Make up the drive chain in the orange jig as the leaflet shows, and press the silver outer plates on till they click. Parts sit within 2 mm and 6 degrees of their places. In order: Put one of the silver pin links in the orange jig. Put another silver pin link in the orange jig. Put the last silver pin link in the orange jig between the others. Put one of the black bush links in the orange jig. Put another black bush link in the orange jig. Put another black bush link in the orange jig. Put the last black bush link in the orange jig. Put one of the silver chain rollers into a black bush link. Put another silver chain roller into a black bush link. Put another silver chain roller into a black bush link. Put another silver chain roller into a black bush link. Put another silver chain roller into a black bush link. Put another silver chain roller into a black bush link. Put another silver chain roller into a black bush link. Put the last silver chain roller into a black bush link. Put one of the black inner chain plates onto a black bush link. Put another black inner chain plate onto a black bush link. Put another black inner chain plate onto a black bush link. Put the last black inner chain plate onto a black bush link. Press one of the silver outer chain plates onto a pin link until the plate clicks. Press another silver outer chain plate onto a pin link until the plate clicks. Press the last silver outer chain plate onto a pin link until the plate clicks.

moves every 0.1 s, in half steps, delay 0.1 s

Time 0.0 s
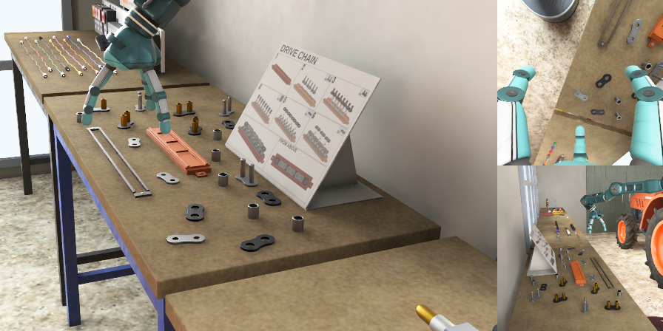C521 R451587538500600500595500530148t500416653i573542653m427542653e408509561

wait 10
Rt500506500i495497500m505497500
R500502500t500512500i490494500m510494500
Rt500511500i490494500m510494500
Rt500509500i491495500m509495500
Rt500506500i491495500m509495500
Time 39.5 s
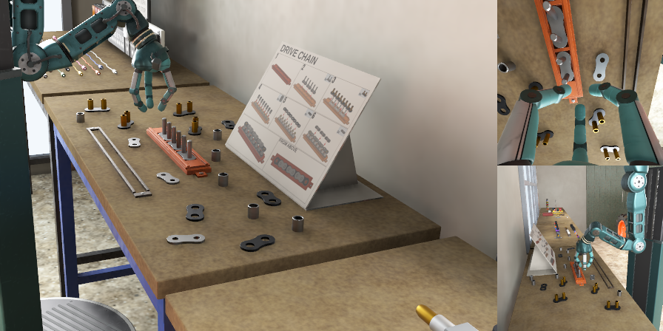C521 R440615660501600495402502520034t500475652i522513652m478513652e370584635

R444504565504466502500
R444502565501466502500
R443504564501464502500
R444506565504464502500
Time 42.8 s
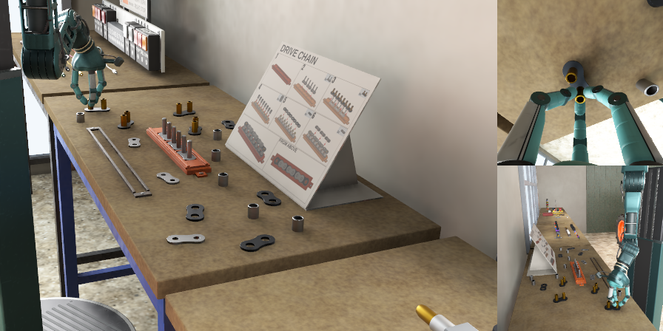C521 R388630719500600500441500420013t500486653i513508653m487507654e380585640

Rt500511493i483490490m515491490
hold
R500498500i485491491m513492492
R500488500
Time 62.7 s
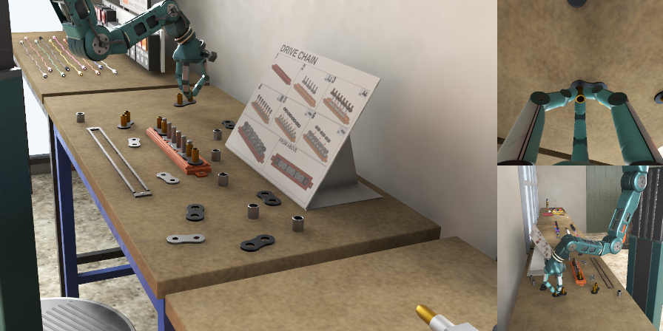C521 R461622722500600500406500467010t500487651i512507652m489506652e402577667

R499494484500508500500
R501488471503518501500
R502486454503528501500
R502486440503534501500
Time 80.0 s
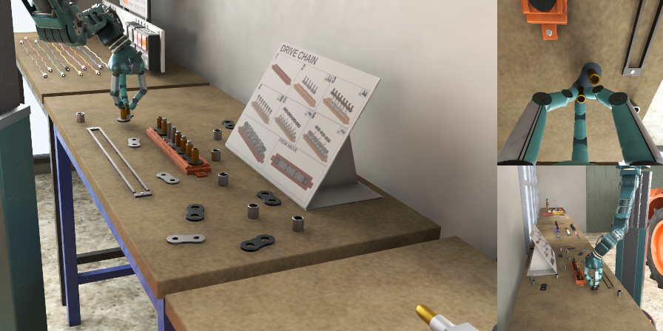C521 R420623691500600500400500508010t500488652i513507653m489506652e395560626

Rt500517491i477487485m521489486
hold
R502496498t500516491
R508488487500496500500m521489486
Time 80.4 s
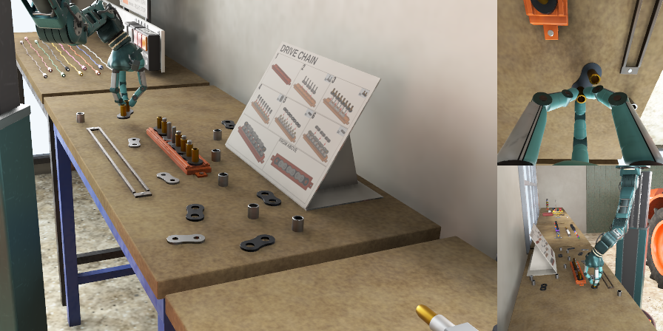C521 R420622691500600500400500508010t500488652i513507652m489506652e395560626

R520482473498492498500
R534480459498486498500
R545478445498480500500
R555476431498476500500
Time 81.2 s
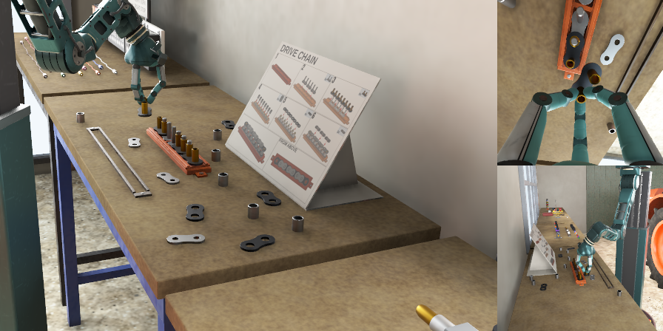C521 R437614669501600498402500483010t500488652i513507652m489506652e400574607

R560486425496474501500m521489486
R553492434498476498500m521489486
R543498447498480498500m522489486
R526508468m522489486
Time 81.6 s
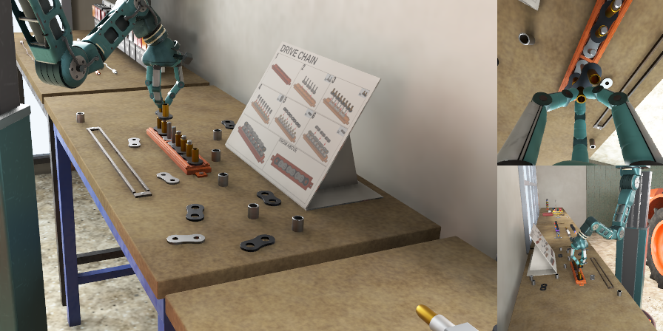C521 R450611653501600496407500464010t500488652i513507652m489506652e403578595

R512518484498496500500m522489486
R503514495m522489486
Rm522490486
Rm522490486
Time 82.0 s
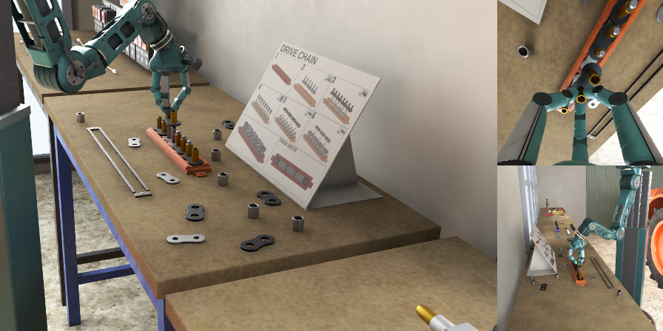C521 R454614648501600495409499458010t500488652i513507652m489506652e403579592

Rm522490486
R500500500m522490486
R500502500m522490486
R500504500m522490486
R500506500m522490486
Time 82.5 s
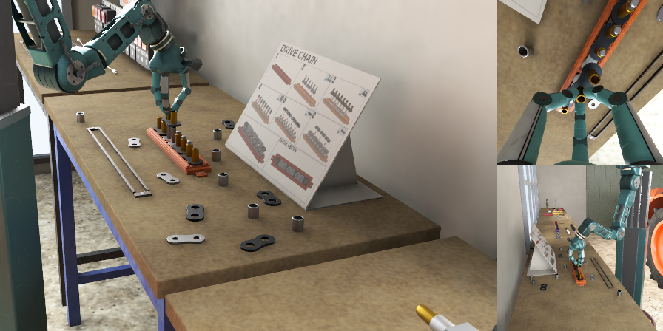C521 R454614648502600495409499459010t500488652i513507652m489506652e403579592

R500508500m522490486
R500510500m522490486
R500516500m522490486
R500524500m522490486
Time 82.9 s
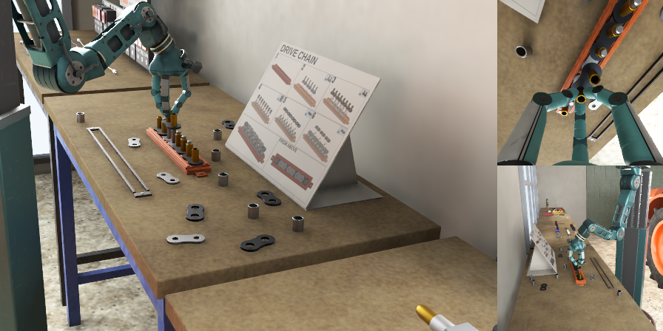C521 R454616648501600495409499459010t500488652i513507652m489506652e403579592

R500530498500498500500m522490486
R500530500m522490486
R500528500m522490486
R498520500m522490486
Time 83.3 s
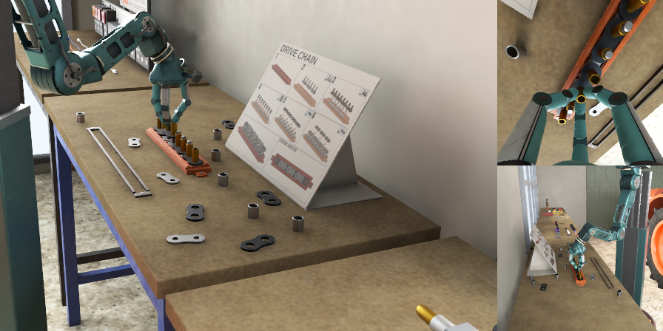C521 R454622648501600495409499458010t500488652i513507652m489506652e402580590

R500512500m522490486
R500508500m522490486
R500506500m522490486
Rm522491486
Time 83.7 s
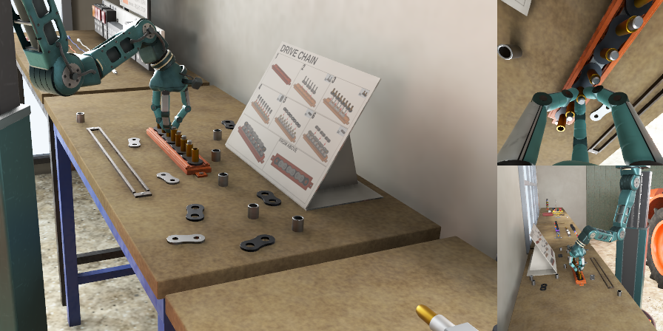C521 R454626648501600495409499458010t500488652i513507652m489506652e402580590

Rt501515492i477487485m522491486
Rt501515492m523491486
Rt501515492m523491486
Rt500512494i482490489m517493490
Rt500504498i494497497m506497497
R500500500t500499500i501500500m499500500
R500498500t500499500
R500496500t500498500i501501500m499501500
R500482500t500498500i502501500m498501500
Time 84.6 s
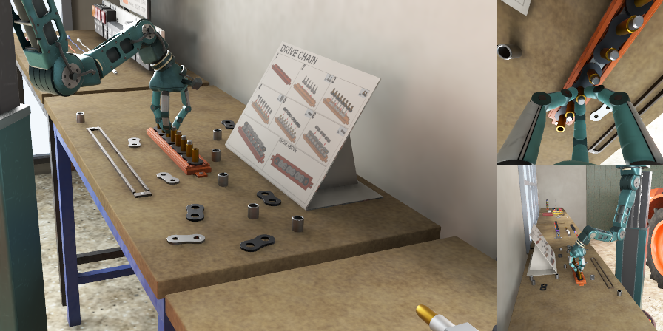C521 R454626648502600495409499458014t500486653i514508653m487507653e402580590

R498466502t500494499i504503499m495503499
R485456508500496500500t500489500i509505500m491505500
R468456519500490500500t500490500i507504500m491505500
R445470536502484502500
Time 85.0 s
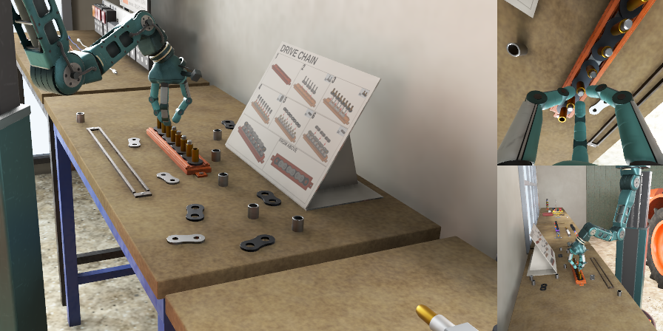C521 R453619649502600495410499457025t500480652i519511652m483510652e402580591

R422488550502478502500
R413500555500476502500t500499500
R413504555500476502500
R413506553502476502500
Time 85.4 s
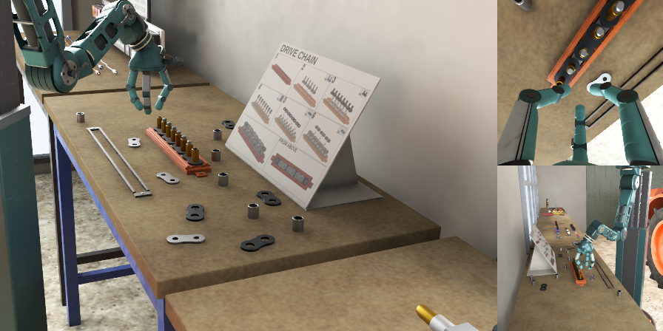C521 R438616659502600496417499444037t500474652i523513653m477513652e398580593

R415508553503476504500
R415510553503476504500
R415512553502476502500
R413514555502476502500
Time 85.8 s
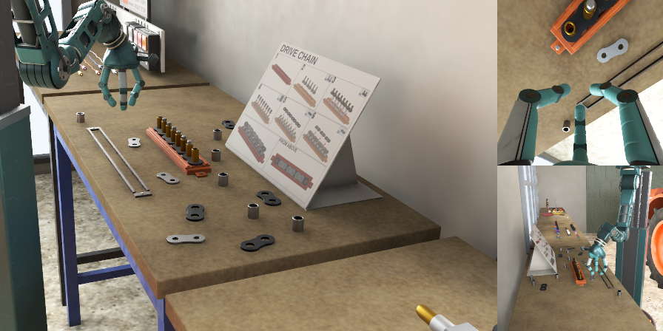C521 R419617670501600497429499430037t500473652i523513653m477513652e393579597

R415514553502476502500
R417514552502476502500
R420516550502478502500
R431516542502480502500
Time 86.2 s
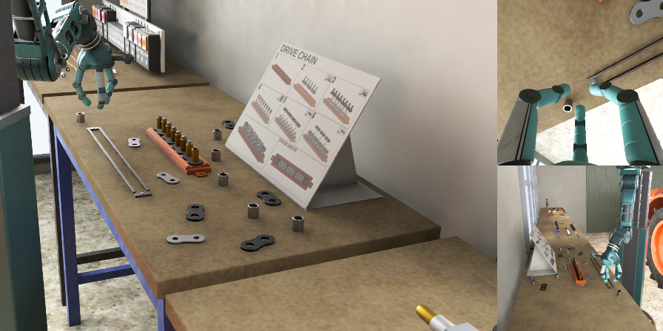C521 R400621682501600499443499418037t500473652i523513653m477513652e388576604

R446518534502484502500
R467522521502490502500
R485522508
R496514501
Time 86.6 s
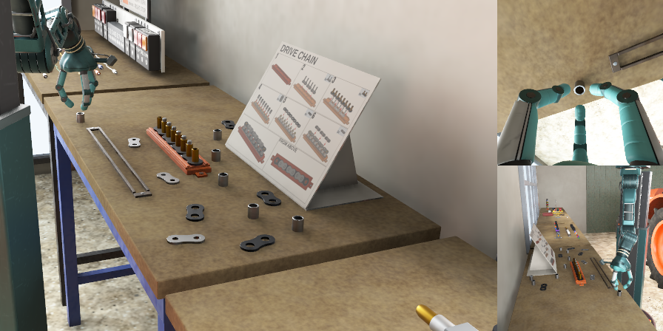C521 R388625690500600500453500412037t500473652i523513653m477513652e384574609

hold
hold
R502514500t500503500i497498500m502499500
R502526500t500505500i495497500m504498500
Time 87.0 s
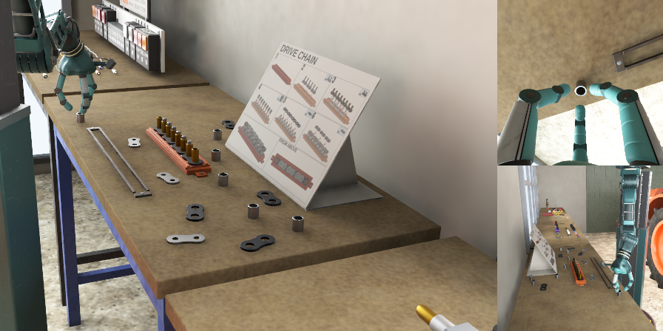C521 R387626690500600500454500411037t500473652i523513653m477513652e384574609

R502526500
R502518500t500505500i495497500m504498500
R500510500t500505500i495497500m504498500
Rt500505500i495497500m504498500
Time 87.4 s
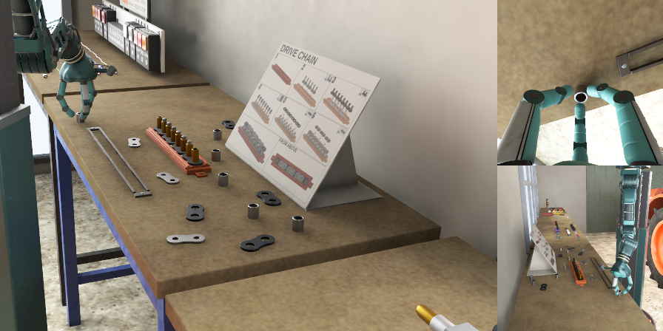C521 R388631690500600500454500411027t500479652i518510653m480511652e384574608

Rt500505500i495497499m504498500
Rt500501500i499499499m504497500
Rt500504498i493496496m506497497
Rt500509495i487493493m512493493
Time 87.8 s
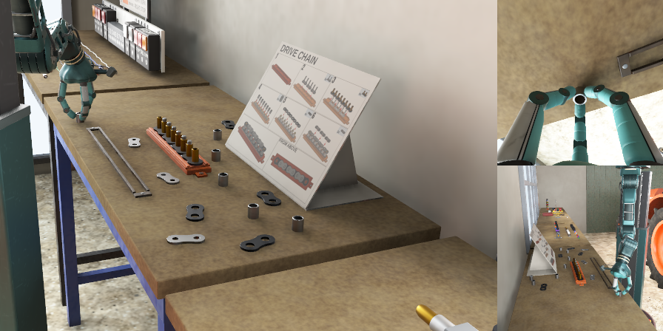C521 R388632690500600500453500411020t500483653i515509653m483510653e384574608

Rt500511495i485491492m514492492
R500498500t500509496i488493494m511494494
R500490500t500508496
R500478500
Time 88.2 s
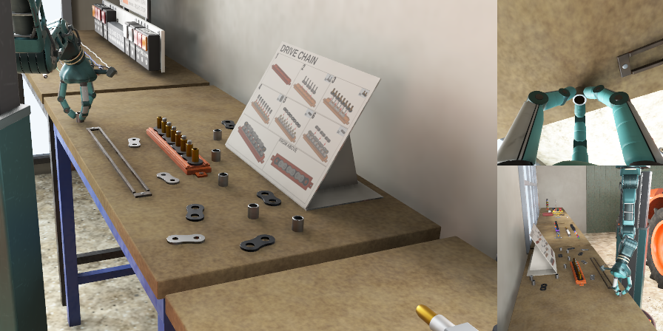C521 R388632690500600500453500411017t500484652i513508652m484509652e384574608

R500466500
R500462500
R500474500
hold
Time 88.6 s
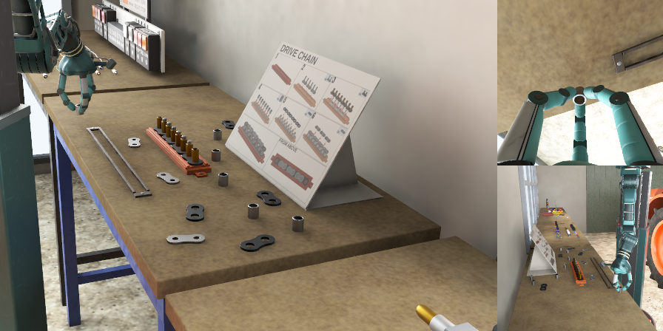C521 R388625690500600500453500411017t500483652i514508652m484509652e384574609

hold
hold
hold
R515492494500504500500
R530484486500510500500
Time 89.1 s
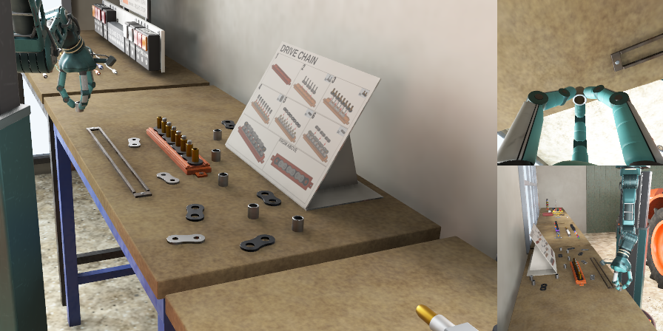C521 R388624690500600500453500411017t500483652i514508652m484509652e384574609

R549480479500516500500
R565480472500520500500
R578480467500524500500
R586482463500528500500
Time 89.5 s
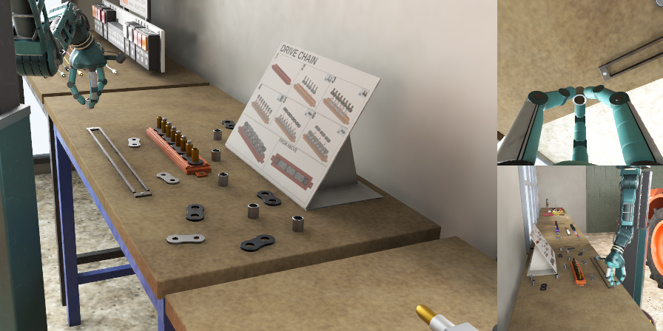C521 R398620686500600500444500417017t500483652i514508652m484509652e387575606

R590482463500530498500
R591484461500530498500
R591484461500530498500
R591486461500530498500
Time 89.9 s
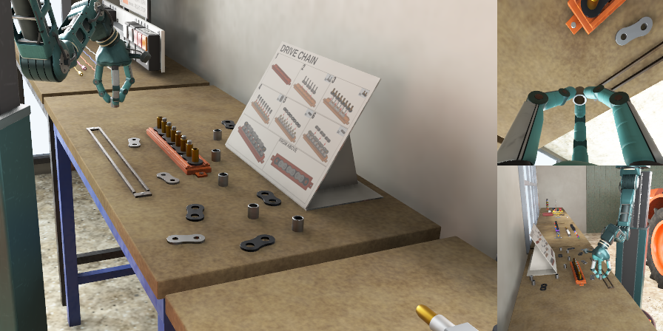C521 R417617677500600501427501431017t500483652i514508652m484509652e393577602

R591488461498528500500
R588490463500528500500
R576494469500524498500
R559500475500520498500t500509496m512492493
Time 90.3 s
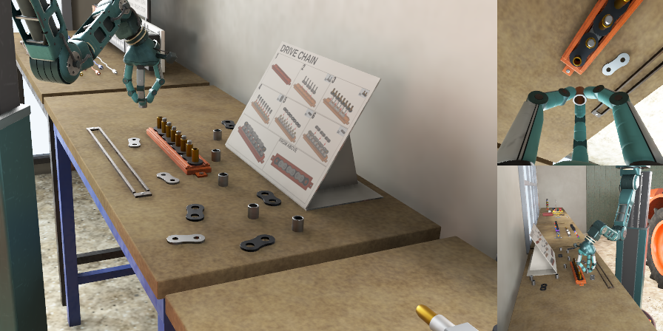C521 R437614669500600501414500449017t500483652i514508652m484509652e400577601

R536510485500512498500m512492493
R517516491500506498500m511492494
R506512497m511492494
hold
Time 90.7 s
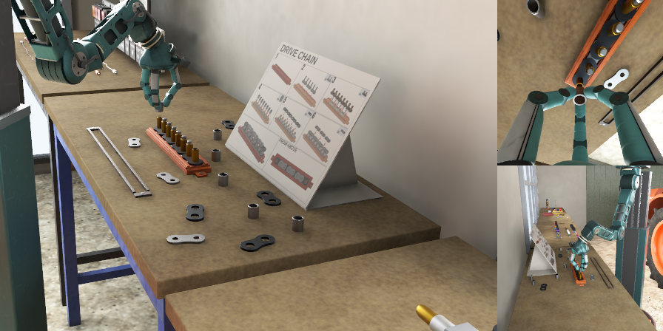C521 R446616665501600501409501458017t500484652i514508652m484509652e402576600

hold
hold
R500502500500506500500
R500506500500512500500
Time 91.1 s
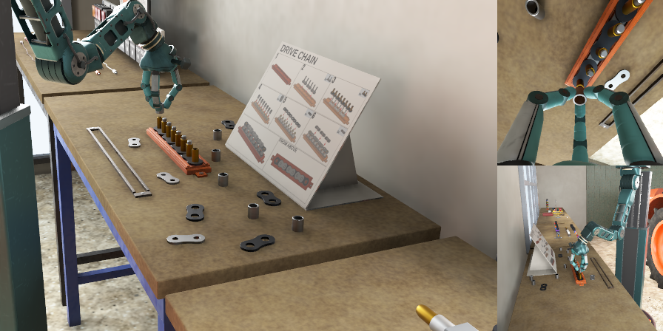C521 R446616665501600500409501459017t500484652i514508652m484509652e402576600

R500510500500510500500
R500514500
R500514500
R500514500
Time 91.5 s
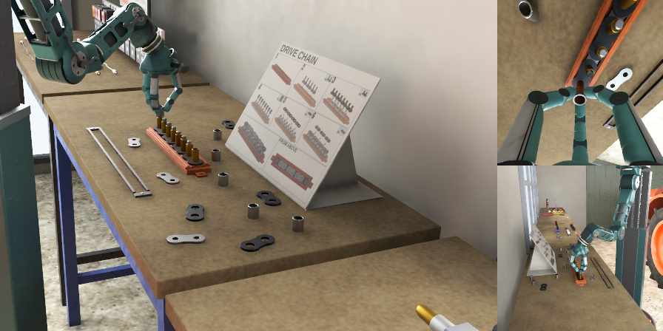C521 R446619665501600500407501464017t500484652i514508652m484509652e402576600

R500520500
R500526500
R500528500
R500524500i489493494m511492494
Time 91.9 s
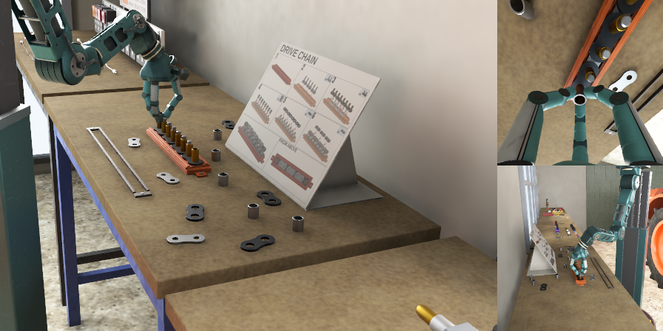C521 R446624665501600500407501464017t500484652i514508652m484509652e402577600

R500518500i489493494m511492494
R500510500i489493494m511492494
Ri489493494m511492494
Ri489493495m511492494
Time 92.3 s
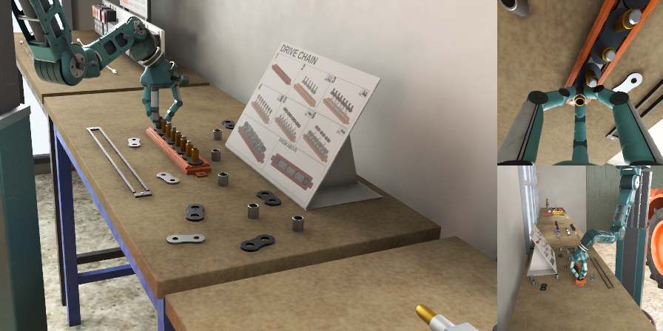C521 R446627665501600500407501464017t500484652i514508652m484509652e402577599

Ri490493495m510492494
Ri490493495m510492494
R500502500i490493494m510492494
Ri490493494m510492494
Rt500504498i495496497m505496497
R500500500t500501500i500500501m501500500
R500498500t500499500i501501500m499500500
Rt500498500i501501500m499501500
R500490500t500498500i502501500m498501500
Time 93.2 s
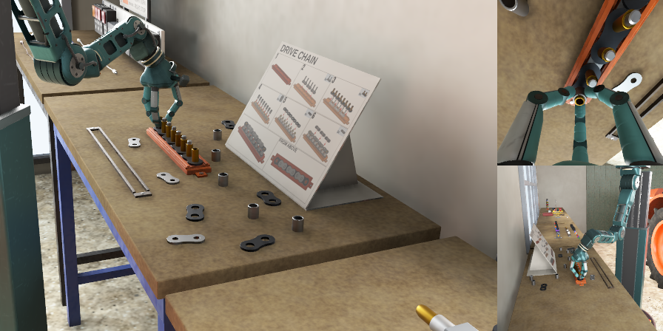C521 R446627665501600500407501464021t500482652i515509653m483510652e402577599

R500476500t500497500i502501500m498501500
R504462499t500493500i508504500m494504500
R512448500498502500500m495503500
R534454499498508500500t500495500m497502500
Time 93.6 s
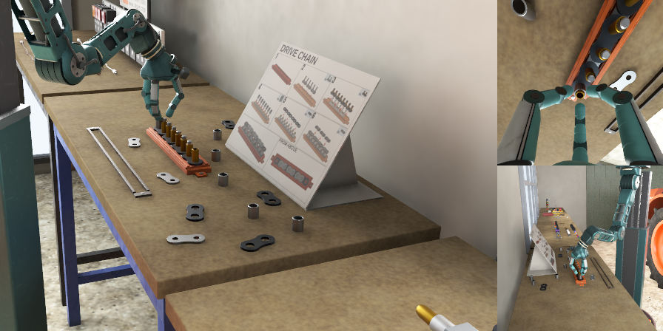C521 R447621665501600500407501464030t500477652i519511653m479512652e402577599

R566478497500516500500
R588500493500522502500
R594510492500524502500
R592518493500522500500
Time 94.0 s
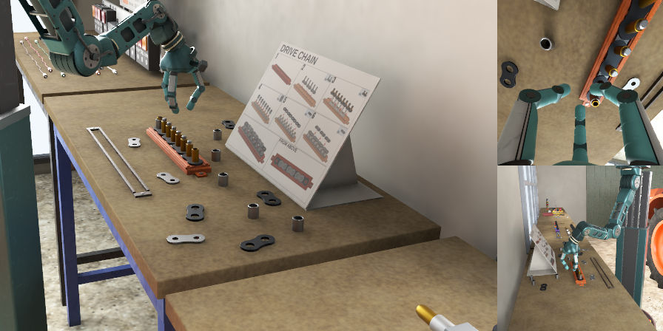C521 R462617664500600500403500477037t500473652i523513653m477513652e409573604

R588522493500522500500
R578524495502520500500
R564524497502516498500
R544526496500510498500
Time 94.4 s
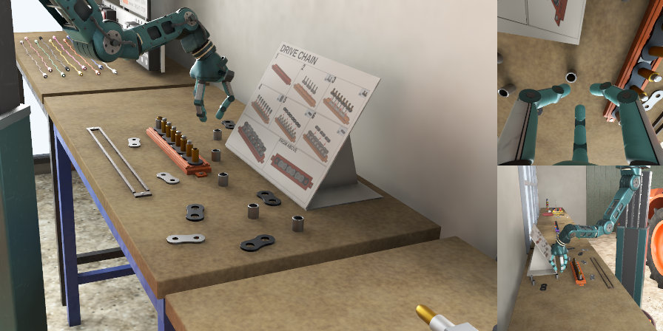C521 R480622663499600500400499492037t500473652i523513653m477513652e420565609

R522526497
R506520499500502500500
hold
hold
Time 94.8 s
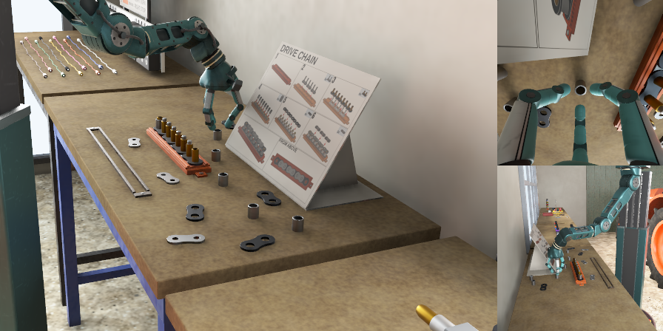C521 R484626662499600500400499496037t500473652i523513653m477513652e425562611

hold
hold
R500514500t500505500i495497500m504498500
R500526498
R500526498500500498500t500505500i495497499m504498500
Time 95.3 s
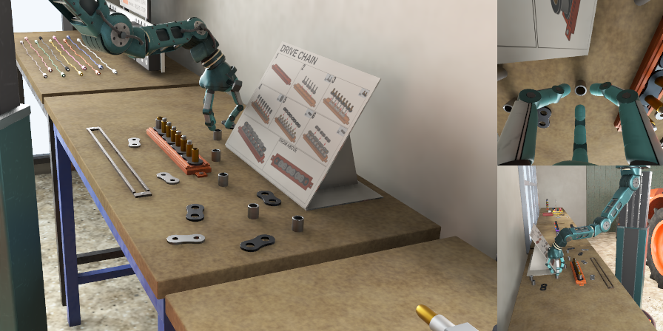C521 R484628662499600500400499496035t500474652i522513653m478513652e425561612

R500518500t500505500i495497499m504498500
R498510500t500505500i495497500m504498500
Rt500505500m504498500
Rt500499500i501500500m504498500
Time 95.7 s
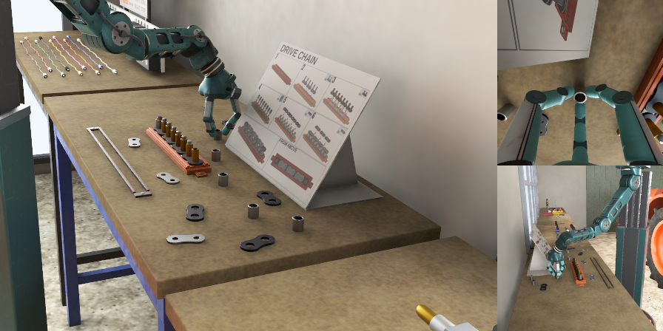C521 R484632662500600500400500496022t500481652i516509652m483510652e425561612

Rt500499500m504498500
Rt500505498i493496497m505497498
Rt500510496i487493494m510494494
hold
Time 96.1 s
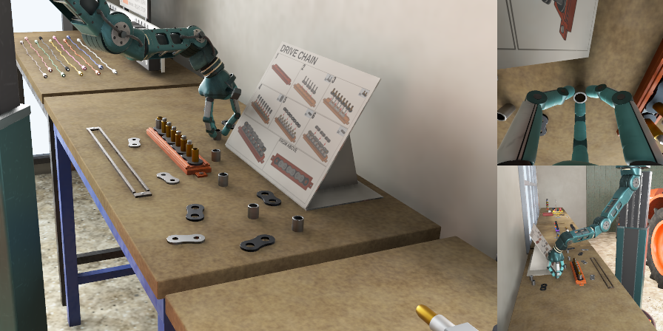C521 R484632662500600500400500496020t500481653i516509653m486508653e425561612

R500498500t500510496i487493494m510494494
R500490500
R500480500
R500468500
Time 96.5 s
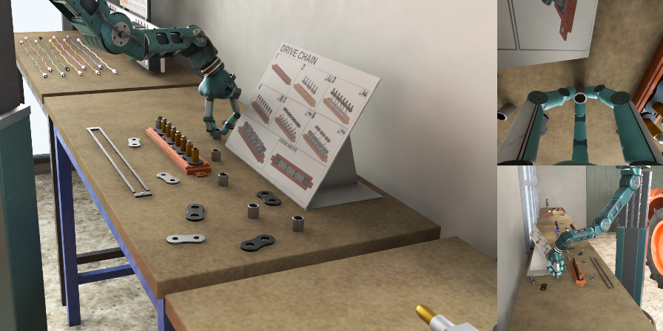C521 R484631662500600500400500496017t500483652i515509652m486508652e425561612

R500460500
R500474500
R500492498
hold
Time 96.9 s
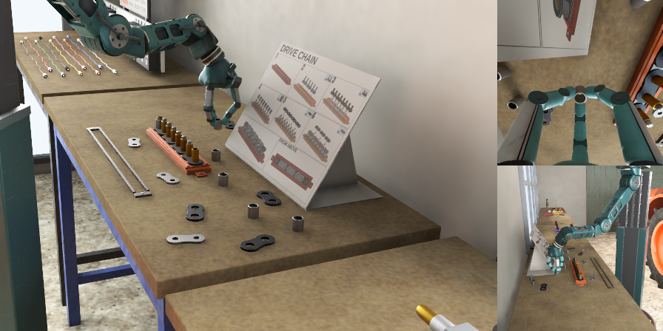C521 R484624662500600500400500496017t500483652i515509653m486508652e424562611

R500500500
R498498500
R489488495500496500500
R478480491500492500500
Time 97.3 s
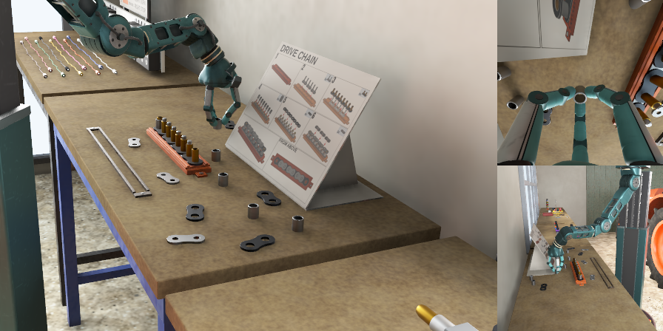C521 R484624662500600500400500495017t500483652i515509653m486508652e424562611

R463476483500488500500
R450474477500482500500
R437474473500476500500i486493493
R429474470500474500500t500512495i484492492m511493494
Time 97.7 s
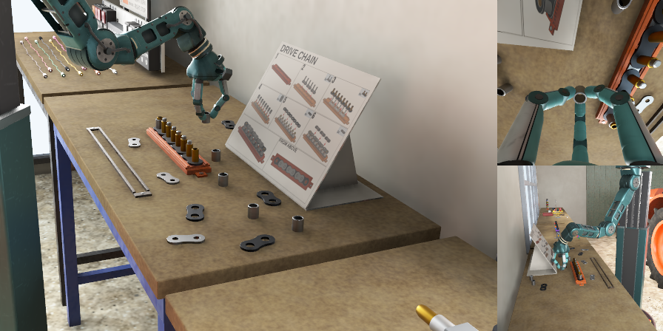C521 R475619658501600500401501484017t500483652i515509653m486508652e418569605

R427478468500474500500t500513494i483491491m513492493
R429480468498474500500i482491490m514492492
R439488472498478500500t500513493i482491490
R450496479500482500500i482491490
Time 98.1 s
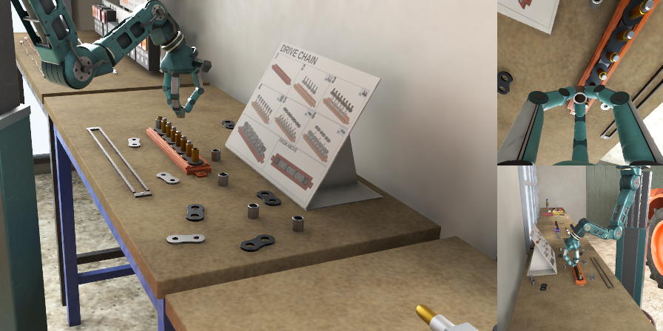C521 R459614651502600500406501465017t500483652i515508652m486508652e407577595

R470508486500488502500t500511495i484493492m511493494
R487516494t500509496i487494493m509495495
R498514500i487494493
Ri486494493
